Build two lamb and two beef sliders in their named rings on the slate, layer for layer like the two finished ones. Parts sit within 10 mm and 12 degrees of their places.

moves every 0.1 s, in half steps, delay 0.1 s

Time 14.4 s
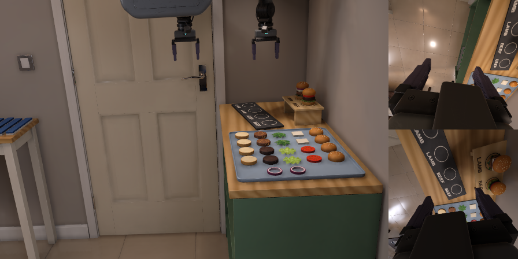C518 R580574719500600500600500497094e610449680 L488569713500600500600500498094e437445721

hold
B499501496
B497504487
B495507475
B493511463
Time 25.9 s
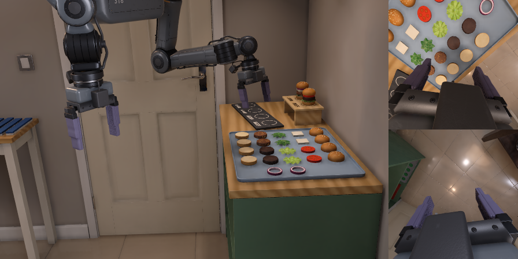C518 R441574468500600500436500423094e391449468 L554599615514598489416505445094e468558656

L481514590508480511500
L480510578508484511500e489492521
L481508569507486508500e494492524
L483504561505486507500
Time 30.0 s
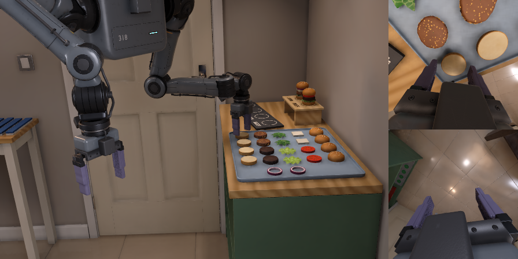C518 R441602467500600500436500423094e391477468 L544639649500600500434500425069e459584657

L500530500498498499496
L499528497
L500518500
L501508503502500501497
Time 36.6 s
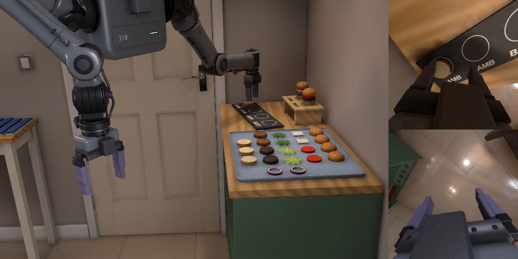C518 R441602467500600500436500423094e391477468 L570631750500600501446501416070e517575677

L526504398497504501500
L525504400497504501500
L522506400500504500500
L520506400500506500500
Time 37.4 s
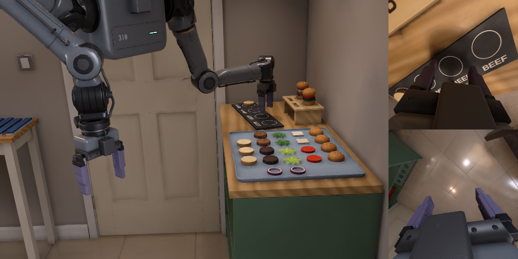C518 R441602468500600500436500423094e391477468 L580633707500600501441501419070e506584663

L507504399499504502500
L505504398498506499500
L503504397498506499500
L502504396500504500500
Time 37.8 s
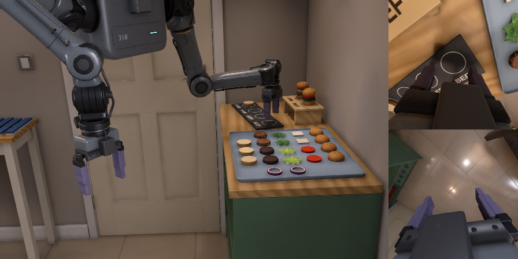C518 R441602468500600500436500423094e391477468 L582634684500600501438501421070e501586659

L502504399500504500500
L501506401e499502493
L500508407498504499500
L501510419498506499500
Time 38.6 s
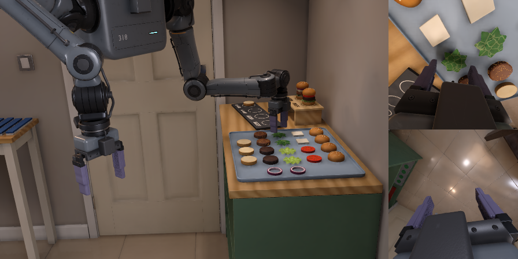C518 R441602467500600500436500423094e391477468 L582638648501600500434501425070e498587653

hold
hold
L500514500499500502497
L502530501499500502496
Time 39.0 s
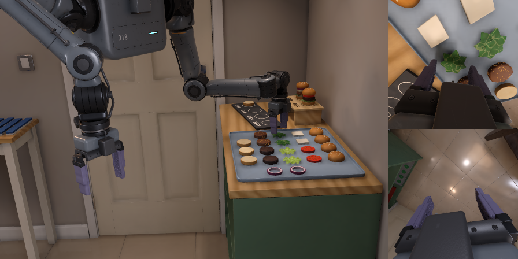C518 R441602468500600500436500423094e391477468 L582639648500600500434500425070e498588652

L501528498
L500516500
L501506503502500501497
hold
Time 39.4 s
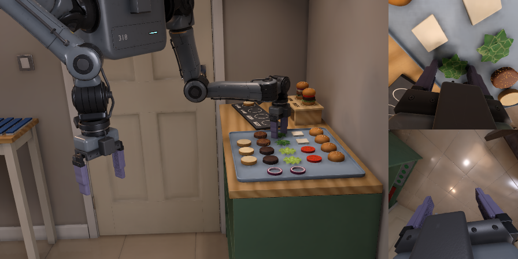C518 R441602467500600500436500423094e391477468 L583644648499600500434499425063e499588647

L500500500500500500497
hold
L500500500500500500497
L500500500
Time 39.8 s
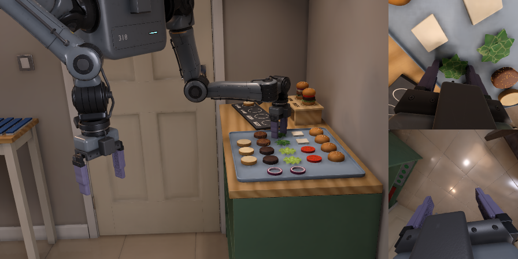C518 R441602467500600500436500423094e391477468 L583644648499600500434499425057e499588647

L500500500500500500497
hold
hold
L500500500500500500497
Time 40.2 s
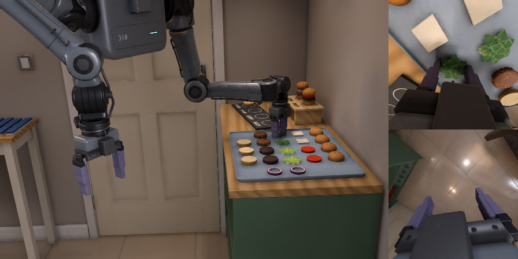C518 R441602467500600500436500423094e391477468 L583644648499600500434500425055e499588647

hold
L500498500
L500490500
L499480502
L501474503
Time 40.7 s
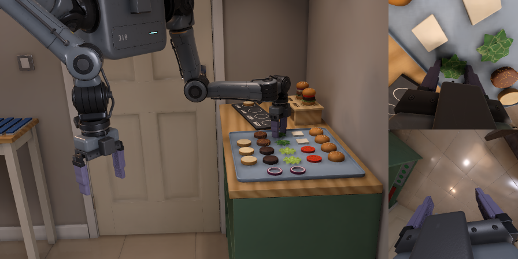C518 R441602467500600500436500423094e391477468 L583643648499600500434499425053e499588648

L500476500
L501486498
hold
hold
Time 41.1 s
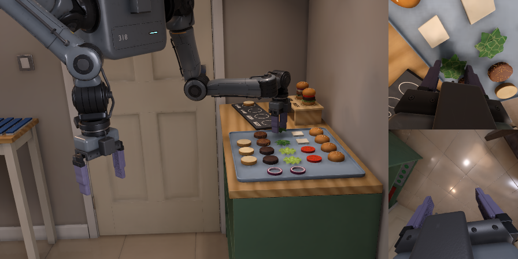C518 R441602468500600500436500423094e391477468 L583639648499600500434500425053e499587652

L500500500
L500498504
L496498520
L493498542
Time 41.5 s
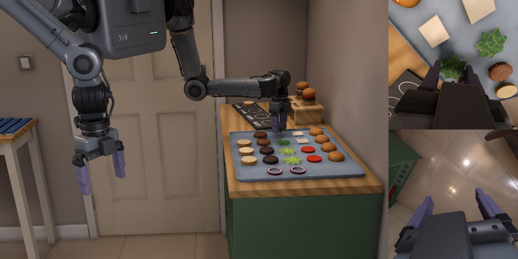C518 R441602467500600500436500423094e391477468 L583638649499600500434500425053e499587652

L491498570500498500500
L488496594500496500500
L484496605500496500500
L485496608501496498500
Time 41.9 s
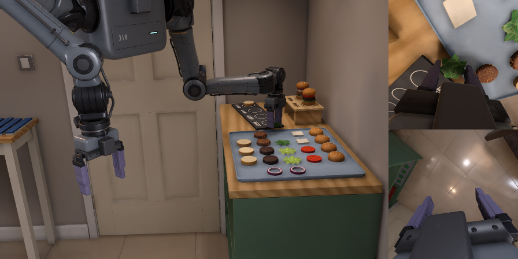C518 R441602467500600500436500423094e391477468 L580638666499600500435499424053e497587654

L486496606501494498500e508496518
L486494606502494501500e515494522
L487494609502496501500e516494520
L485496608500496500500
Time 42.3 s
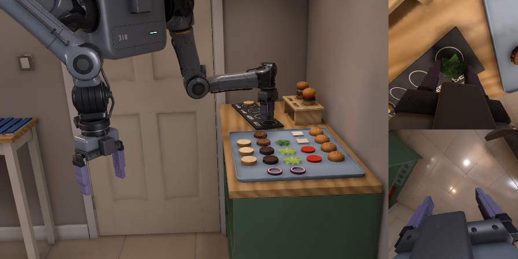C518 R441602468500600500436500423094e391477468 L577637690500600500438500421053e498587657

L486496606500494500500
L488494607503494499500
L488494607503496499500
L486494606500496500500
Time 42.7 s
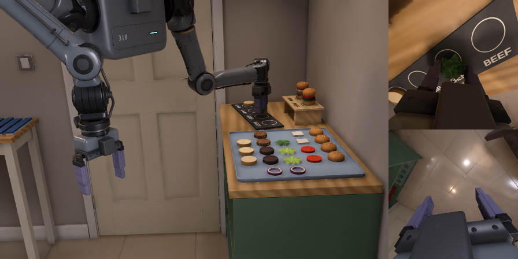C518 R441602467500600500436500423094e391477468 L573636714500600500441500419053e504585662

L486494606500494500500
L486494606
L485496608503496499500
L486496606503494499500
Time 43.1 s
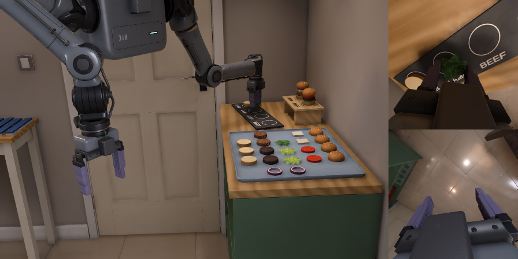C518 R441602467500600500436500423094e391477468 L569635741500600499444500417053e514577674

L486496602502494501500
L486498597502494501500
L488504580
L493512560502496501500e525450546
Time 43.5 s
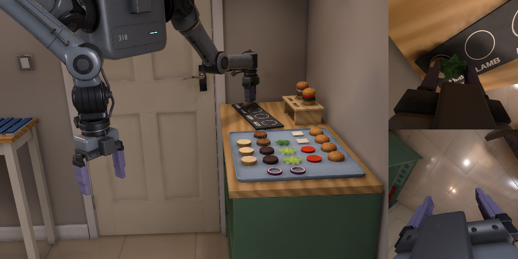C518 R441602468500600500436500423094e391477468 L567634760500600499448500415053e520569684

L495518534e520464531
L499518515501498498500
L498514504
hold
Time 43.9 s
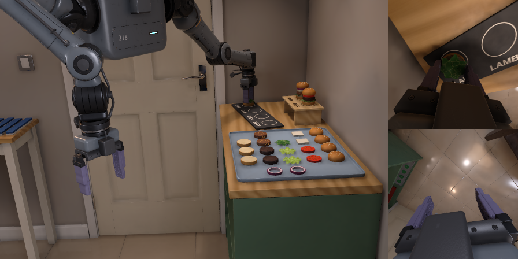C518 R441602467500600500436500423094e391477468 L566638767501600499449500414053e524561691

hold
L500500500502500501512
hold
hold
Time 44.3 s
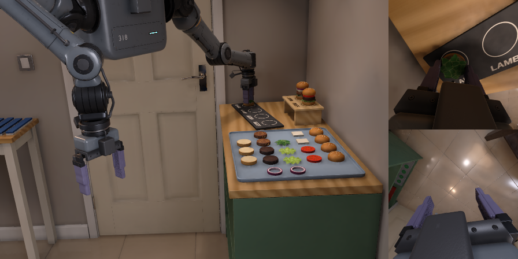C518 R441602468500600500436500423094e391477468 L566638767500600500449500414053e524561691

hold
hold
hold
L500498500
L499484497
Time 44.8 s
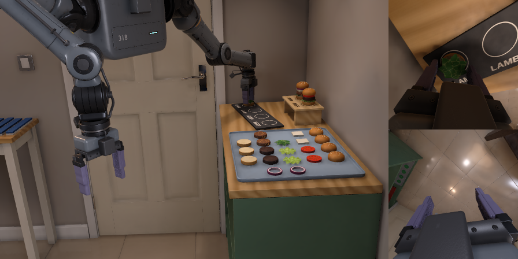C518 R441602467500600500436500423094e391477468 L566638767500600500449500414065e524561691

L500468491
L498468470500502500500
L497474442499504502500
L497488414499506502500
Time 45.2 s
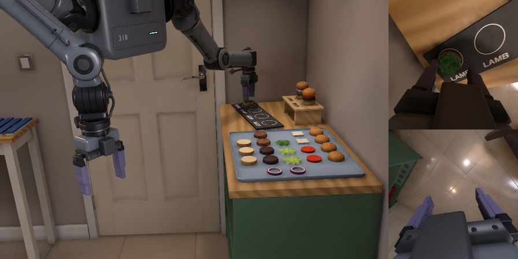C518 R441602468500600500436500423094e391477468 L566632762500600501448501414065e522566688

L496500398498506499500
L495508391498504499500
L497510392499504502500
L496510393499506502500
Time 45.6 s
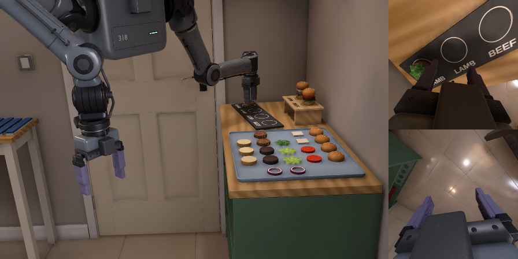C518 R441602467500600500436500423094e391477468 L565632740500600501445501416065e511579674

L496508393
L496510393498504499500
L496510393500506500500e451516469
L496510393499506502500e451512478
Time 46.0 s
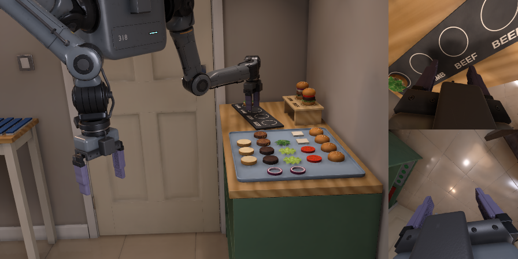C518 R441602467500600500436500423094e391477468 L565634716501600501442501419065e498585664

L495508395499506502500e454510480
L495508395e456508481
L498508394498504499500e461504484
L497510396498506499500
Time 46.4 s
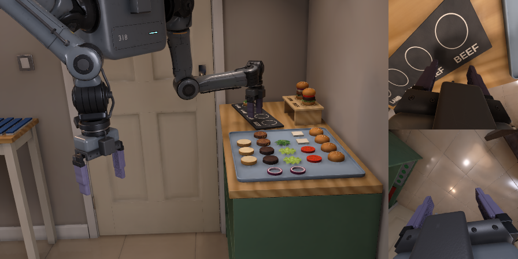C518 R441602467500600500436500423094e391477468 L564635692500600501439501421065e487587659

L497508396499506502500
L496508393499504502500
L497508396498504499500
L498508399498506499500
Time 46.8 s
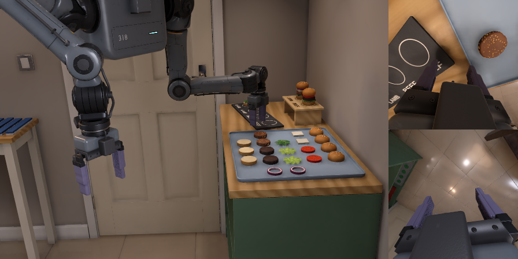C518 R441602468500600500436500423094e391477468 L563637668500600501436500423065e481588658

L499506406500506500500
L500504429
L500504454
L499502477
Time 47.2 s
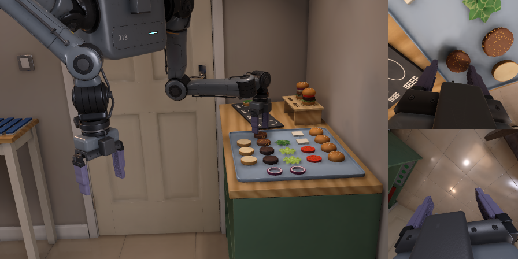C518 R441602467500600500436500423094e391477468 L563639650500600501434501425065e479588658

hold
hold
hold
L501516503497500501497
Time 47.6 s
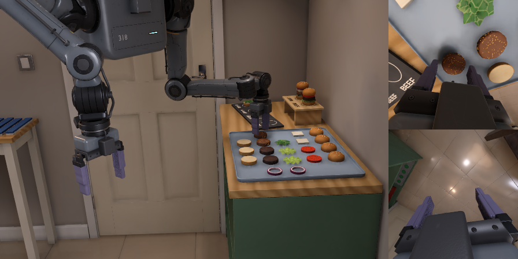C518 R441602468500600500436500423094e391477468 L563639648500600501434501425065e480588658

L501530503497500501496
L498528499
L500516500
L499506502
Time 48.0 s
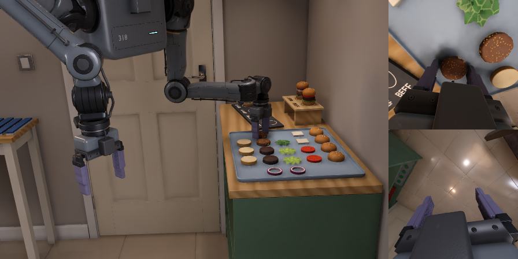C518 R441602467500600500436500423094e391477468 L563644648499600499434499425061e479589652

L499502502500500500497
hold
L500500500500500500497
hold
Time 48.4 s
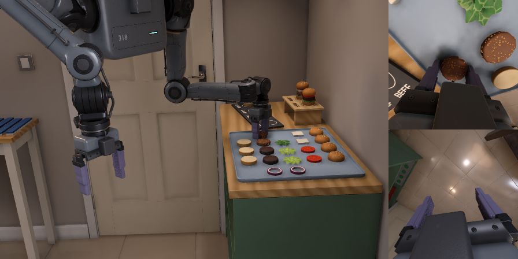C518 R441602467500600500436500423094e391477468 L563644649499600499434499425055e479589651

L500500500500500500497
hold
hold
L500500500500500500497
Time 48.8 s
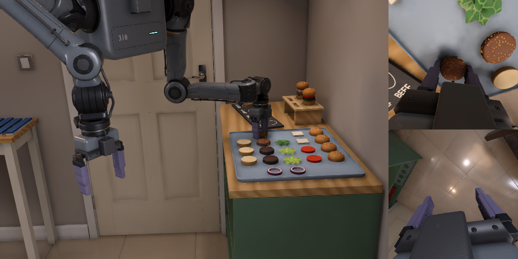C518 R441602467500600500436500423094e391477468 L563644649499600499434499425053e479589651

L500498500
L502490501
L502480501e507498524
L500474500e506496531
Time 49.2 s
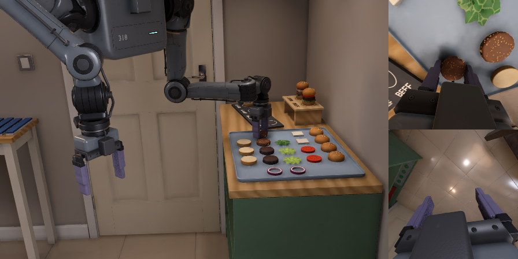C518 R441602467500600500436500423094e391477468 L563642649500600499434499425052e479588654

L500474500e504496527
L500484500e503498515
L500496500e502498505
L498500499500500500497
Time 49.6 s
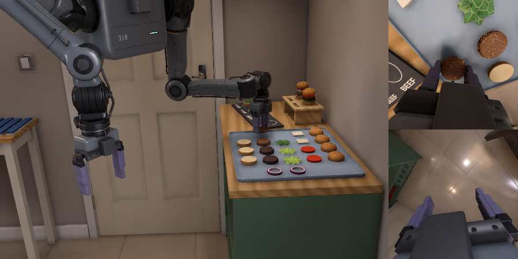C518 R441602468500600500436500423094e391477468 L563638649500600500434499425052e480588657

L500500500500500500496
L500500500500500500508
hold
hold
hold
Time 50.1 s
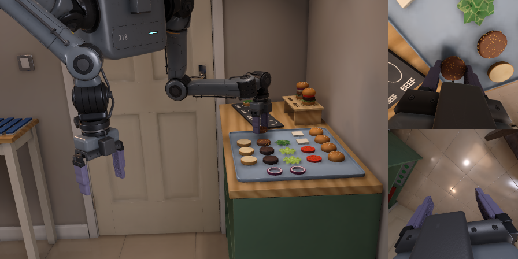C518 R441602467500600500436500423094e391477468 L563638649500600500434499425051e480588657

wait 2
L500500521
L501498544
L502496572500498500500
L504494593500496500500
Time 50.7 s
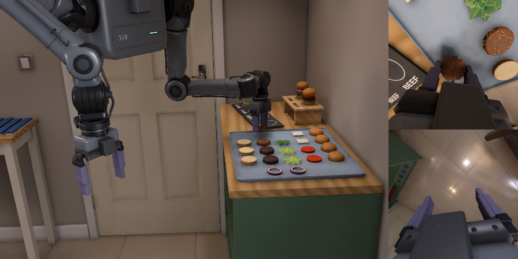C518 R441602467500600500436500423094e391477468 L563638653500600499434499425051e479588657

L503494604500494500500
L504492607501494498500
L503494608503494499500e526500512
L504494607e533498518
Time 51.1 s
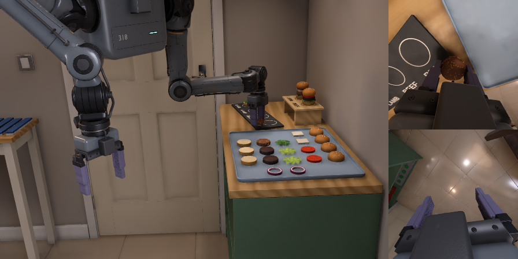C518 R441602467500600500436500423094e391477468 L564637676500600499437499423051e482588655

L505492608502496501500
L504492607500494500500
L504492607501494498500
L504494607503496499500
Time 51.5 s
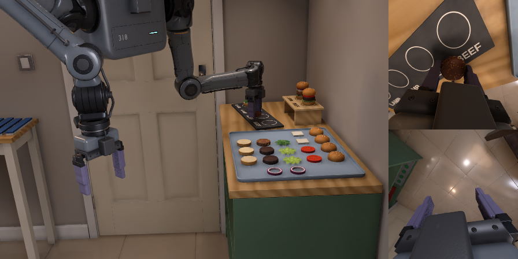C518 R441602467500600500436500423094e391477468 L564636700500600499439499420051e490587659

L504494607502496501500
L504492607502494501500
L504492607503494499500
L504492607503496499500
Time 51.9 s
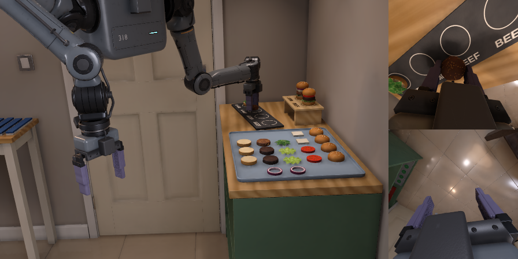C518 R441602468500600500436500423094e391477468 L565634723500600499443499418051e502584666

L504492607500496500500
L504492607500494500500
L503494604503494499500
L502498597503496499500
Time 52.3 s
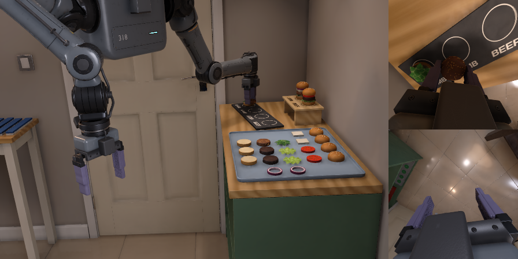C518 R441602468500600500436500423094e391477468 L565633747500600498446499416051e514576677

L503504579502496501500e543442555
L502510560502494501500e534446546
L502516535
L500520513
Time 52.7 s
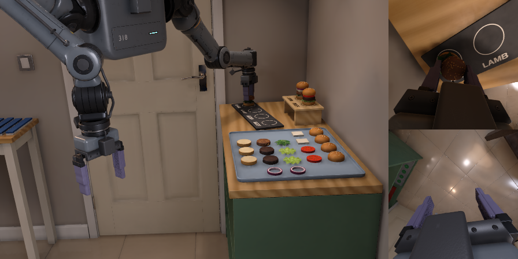C518 R441602468500600500436500423094e391477468 L566634765500600499449499414051e523563690

L499514502
hold
hold
L500500500500500500511
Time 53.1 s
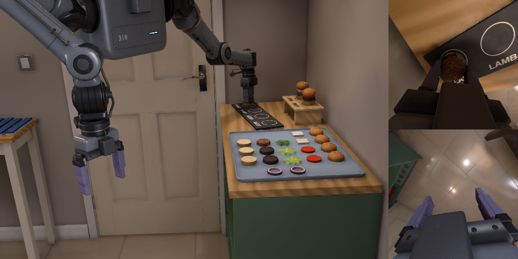C518 R441602467500600500436500423094e391477468 L566637766500600499449500414051e524561691

L500500500
hold
hold
L500496500
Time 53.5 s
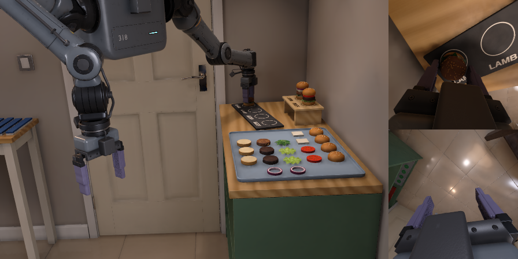C518 R441602467500600500436500423094e391477468 L566637766500600499449499414062e524561691

L500480500
L501462498500502500500
L503450486500510500500
L504448468500520500500
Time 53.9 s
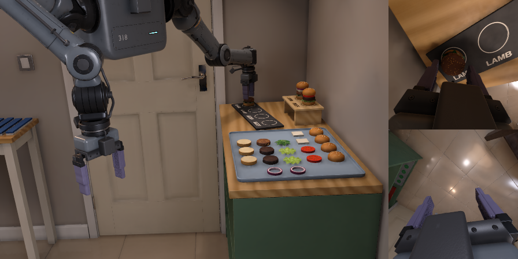C518 R441602468500600500436500423094e391477468 L566631766500600500448500415062e523562691

L508462439500524500500
L515482413500526500500
L517500398500526500500
L517508393500524500500
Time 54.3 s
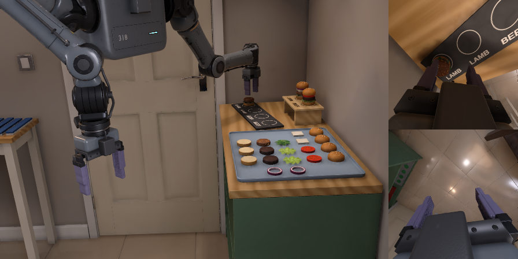C518 R441602468500600500436500423094e391477468 L569624751500600501433501426062e516572683

L519512394497524501500
L520514395497526501500
L522514396500526500500
L524514397500524500500
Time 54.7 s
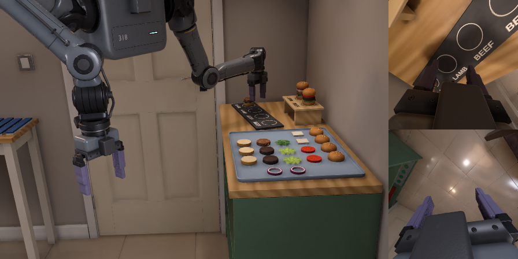C518 R441602468500600500436500423094e391477468 L573626728500600500420500440062e508581671

L526512398498524499500e483514468
L529512400498524499500
L531512401500524500500
L532512399500524500500
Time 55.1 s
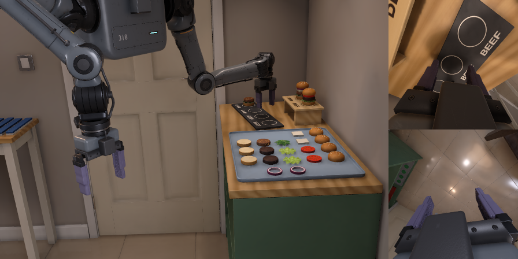C518 R441602468500600500436500423094e391477468 L579629705500600501410501456062e503584663

L534512400497524501500
L537512402498526499500
L539512403500524500500
L539512403500524500500
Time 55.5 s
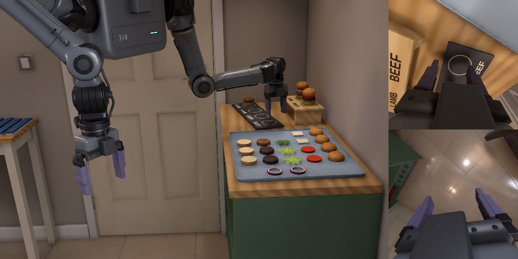C518 R441602468500600500436500423094e391477468 L587632683500600500403500474062e503586657

L541512404500524500500
L541510404498524499500
L541510408498524499500
L538510414500524500500
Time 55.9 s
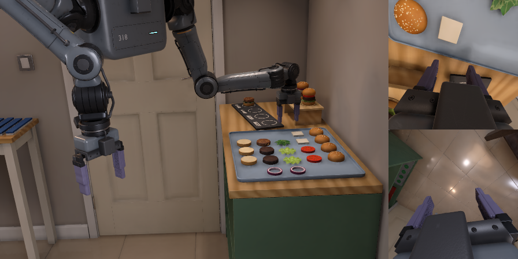C518 R441602467500600500436500423094e391477468 L596634661500600500400500493062e508586651

L528508436500514500500
L518506458
L509502480
L503500495
